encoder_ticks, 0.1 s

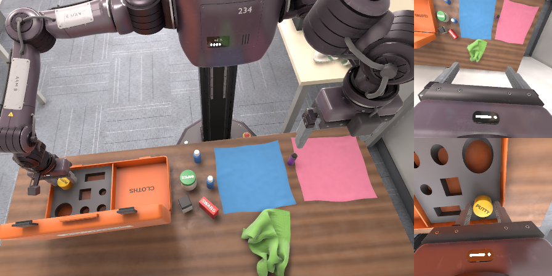R joints 89 88 -113 80 -65 4 84, 359 -589 54, 0 0 -100, 0 -100 0, 52. L joints 148 -2 -146 63 -84 74 126, 537 117 493, 0 0 -100, 0 100 0, 110. Torso joints 764. Base. Camera 770 -135 939, -50 5 -86, 12 99 -2
3056,3047,761,2964,1304,2091,2999,52,3735,2027,387,2770,1087,2891,3485,110,764,0,0,2048

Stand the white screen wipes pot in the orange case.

3075,3064,784,2979,1263,2079,2994,52,3736,2028,388,2771,1087,2890,3485,110,764,0,0,2048
